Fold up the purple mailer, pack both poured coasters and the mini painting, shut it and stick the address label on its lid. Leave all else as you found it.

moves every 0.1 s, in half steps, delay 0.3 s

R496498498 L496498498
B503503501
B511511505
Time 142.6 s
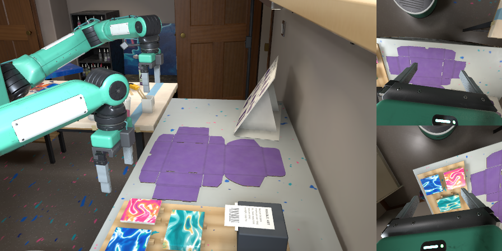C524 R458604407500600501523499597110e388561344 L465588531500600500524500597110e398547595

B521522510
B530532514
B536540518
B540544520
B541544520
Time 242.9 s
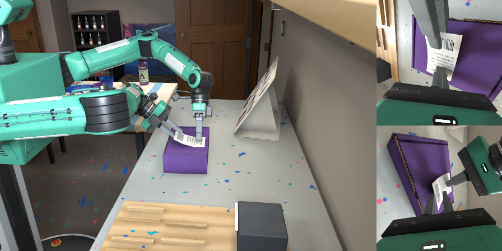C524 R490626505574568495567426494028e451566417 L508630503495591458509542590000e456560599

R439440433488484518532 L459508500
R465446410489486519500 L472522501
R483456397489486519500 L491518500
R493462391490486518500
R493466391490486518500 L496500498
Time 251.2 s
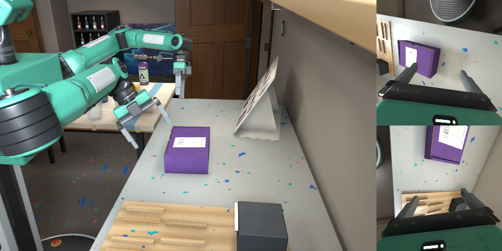C524 R473604461549587497584453527110e430553371 L490607557495591458509542590110e419559637

hold
hold
hold
hold
hold
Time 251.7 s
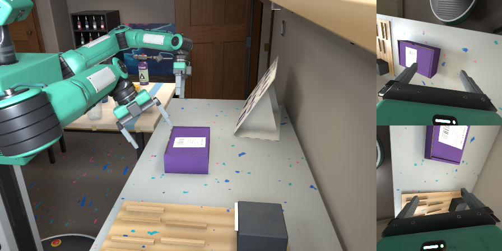C524 R473604461549587497584453527110e430553371 L490607557495591458509542590110e419559637

done
